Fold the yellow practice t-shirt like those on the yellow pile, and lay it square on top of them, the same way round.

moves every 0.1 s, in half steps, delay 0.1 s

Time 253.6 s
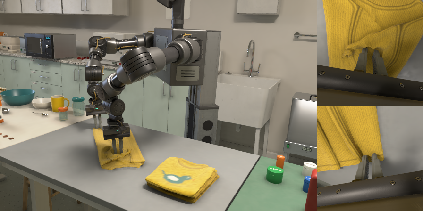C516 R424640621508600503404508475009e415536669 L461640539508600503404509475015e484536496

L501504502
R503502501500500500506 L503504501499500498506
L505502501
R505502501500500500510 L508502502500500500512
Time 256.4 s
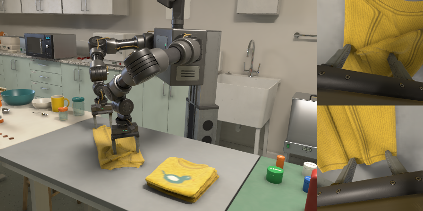C516 R430640623507600502403507475068e415536670 L470640541508600503404508475088e487537494

hold
R503488501 L502488499
R503472501 L502472499499498498497
R502458499 L500456500499500498500
R500456500500502500496 L500452504500502500494
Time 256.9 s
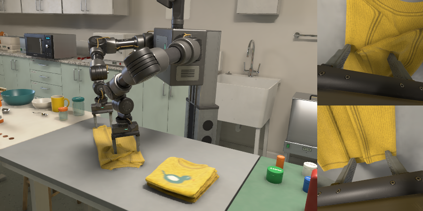C516 R431637623508600502403508475068e414533671 L470637541508600502404509475088e488534494

R497466499500508500500 L498456513500506500500
R495478499501516502494 L495466524500512500495
R492488498501524502500 L487472538500518500500
R489492497500528504497 L486478550500522500496
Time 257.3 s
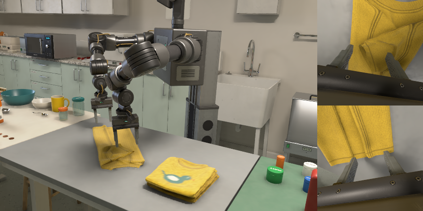C516 R430631622507600502402507480062e414530672 L470629543508600502403509478077e486531494

R486492496500534504500 L483480561501528502500
R488494495500536507497e499502503 L484484567501532502495e436488549
R488494495500540507500e499502503 L483486570503534501500e434488553
R488496495500542507500e500500500 L485490569503534501496
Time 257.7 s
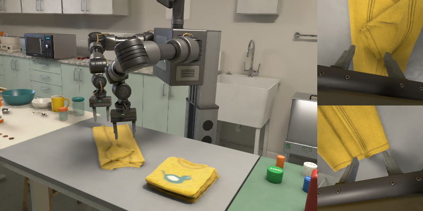C516 R428630622505600501400505501056e414530673 L467626554508600501400508495068e476529502

R488496495500542504500e500504500 L488494567503536501500
R491498496500542504496 L491498563503536501497
R491498496499540503500 L494500561504536500500
R491496496499540503500 L496500560504534500497
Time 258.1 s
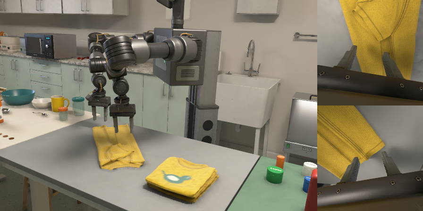C516 R426629621501600500405501531052e413531673 L464624568508600501403507521061e463528515

R491498496499538503500 L499500561504534500500
R494498497499536503496 L500500563504534500497
R494498497498534501500 L501500564504534500500
R494498497498532501500 L501500564504532500497
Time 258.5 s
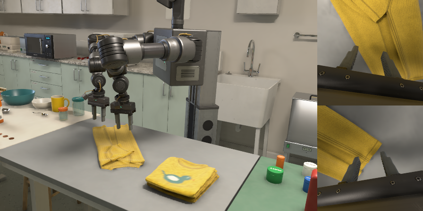C516 R424629620499600499414500551048e413532673 L464624578508600502409507540055e458529522

R494498497500532500500 L501500564503532501500
R494498497500530500496 L501500564503532501497e466502569
R495498496499530498500 L499500566503532501500e467498575
R496500498499528498500 L498500564503530501496
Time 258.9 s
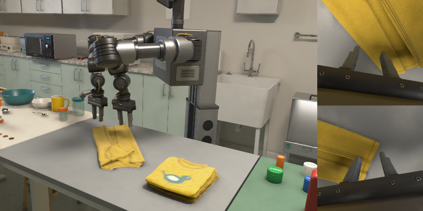C516 R423628619499600499426500568044e413533674 L464624590508600502419506559049e451530534

R497500499501528497500 L498500564501530502500
R497500499501528497497 L497500562500530504500
R498498497501526497500 L496500560500532507500
R501500497501526497500 L493502560500532507497
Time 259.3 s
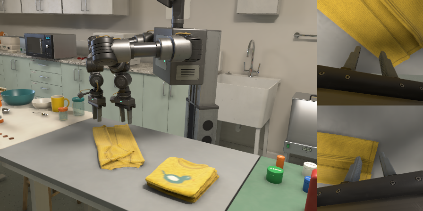C516 R422628619500600499440501580041e413535674 L464624602508600501433504574045e446530548

R502500499502526496500 L492506561498532508500
R500500500501526495500 L491508559498530508500
R499500498501524495500e500490496 L488510558499530510500
R499500498501524495497 L487510556497530511497
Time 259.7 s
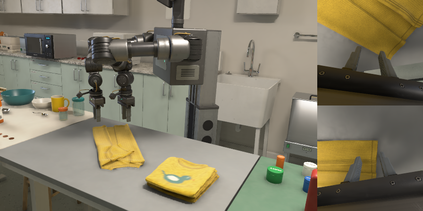C516 R422628619503600500455501589041e414536674 L462625613503600499449502586042e443531562

R501500497504522495500e503484489 L489512555497530511500
R502498499502522496500 L489512553497528511500
R502500499502518496500 L492510542498524508500
R501502502501514497500 L494508529499518505500
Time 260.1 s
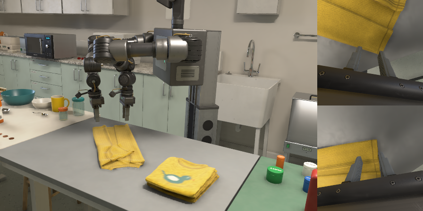C516 R422628618506600501469501595038e414534673 L460627624496600497467501594039e442532576

L495504515
hold
hold
hold
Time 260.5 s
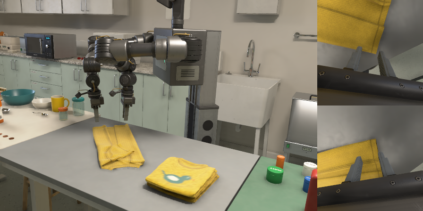C516 R422629618507600501475501597038e414534673 L459629628493600497474501597039e442533580

R502506499 L500506500
R501514497 L500514500
R501526497 L501528497
R500534496503500501500 L501536497503500501500
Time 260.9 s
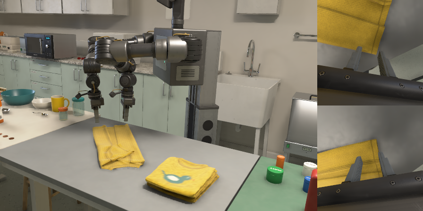C516 R422630618507600500475501597038e414535673 L459630628493600497474501597039e442534580

R500542496 L500540496
R500540496 L500540496e503530494
R499534498 L498534497e503520501
R499522498 L500524500500502500500
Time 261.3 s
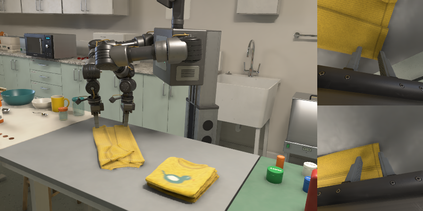C516 R422638617507600502475500597038e415541670 L459638627493600498474500597039e443541579

R500512500 L501512502500502500497
hold
hold
hold
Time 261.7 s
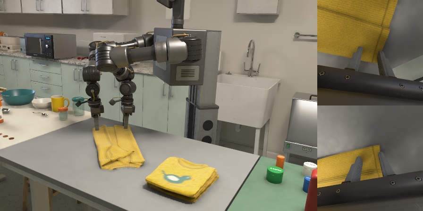C516 R422640617507600502475500597038e416542670 L459640627493600498475500597036e443542579

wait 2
R500500500 L500500500502500499503
R500502500 L499502498
R500506500 L499504498
R502506499 L500506500500500500497
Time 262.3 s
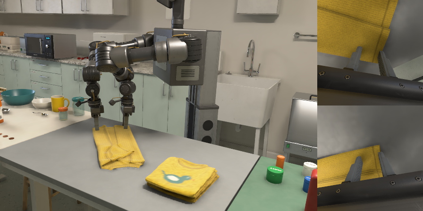C516 R422640617507600502475500597038e416542670 L459640627494600499475499597039e443542579

R502506499 L501506502
R500506500 L500506500
R500506500
L500504500
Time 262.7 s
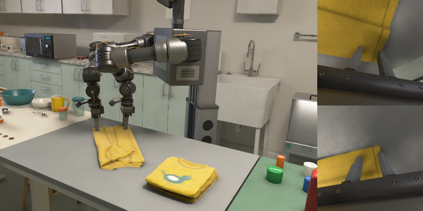C516 R422641617507600502475500597038e416543669 L459641627493600499475499597036e443543579

R502506499500500500495 L500504500500500500497
R501504497 L501504497
R502504496500500500490 L501504495500500500496
R501506495 L501506495
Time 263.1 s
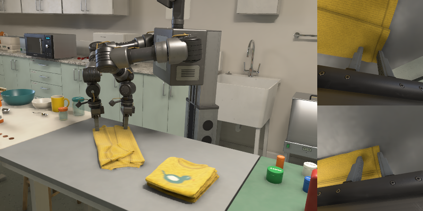C516 R422641617506600502475500597028e416543669 L459641627493600499475499597029e443543578

R501506495500500500496 L500504493498500501495
R501504495 L500504493
R501506495500500500496 L500506493500500500496
R501504495 L500504493
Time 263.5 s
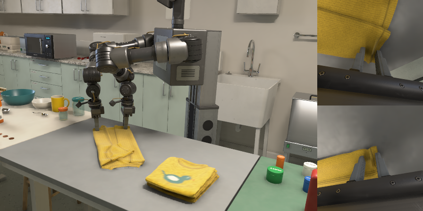C516 R423641616506600502475500597021e416543668 L459641626493600499475500597021e443543578

R501506495499500498495 L500504493500500500495
R501506495 L500506493
R501504495499500498495 L500506493499500498496
R501504495 L500504493
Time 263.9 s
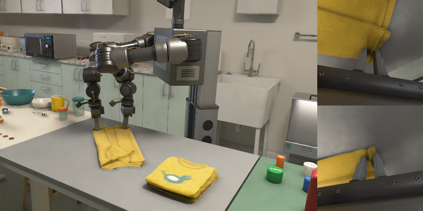C516 R423641616506600502475500597012e417543668 L459641625493600499475499597014e443543577

R503506494500500500496 L500504493500500500495
R502506492 L502504492
R503506494500500500497 L502506492498500501497
R501504495 L500506493
